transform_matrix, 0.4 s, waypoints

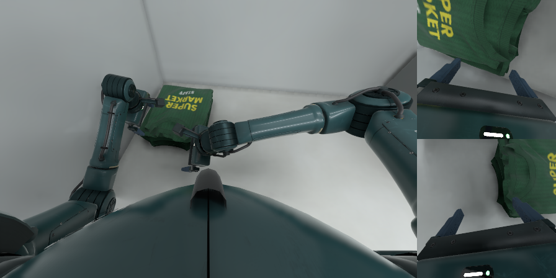R 397 71 906, 33 50 -80, 94 -8 34, 110. L 536 241 924, 40 6 -92, -90 21 -38, 110. Base. Head 0 52. Camera 105 0 1350, 61 0 -79, 0 -100 0
right matrix: -0.110 0.937 0.333 0.397 0.861 -0.077 0.502 0.071 0.496 0.342 -0.798 0.906; gripper: 0.110
left matrix: -0.165 -0.903 0.396 0.536 -0.976 0.206 0.063 0.241 -0.139 -0.377 -0.916 0.924; gripper: 0.110
base: 0.000 0.000 0.000
head: -0.001 0.908

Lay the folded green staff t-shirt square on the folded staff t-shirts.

right matrix: -0.244 0.888 0.391 0.406 0.849 0.001 0.528 -0.025 0.468 0.460 -0.754 0.957
left matrix: -0.114 -0.788 0.606 0.481 -0.986 0.163 0.027 0.246 -0.120 -0.594 -0.795 0.967
head: -0.001 0.907
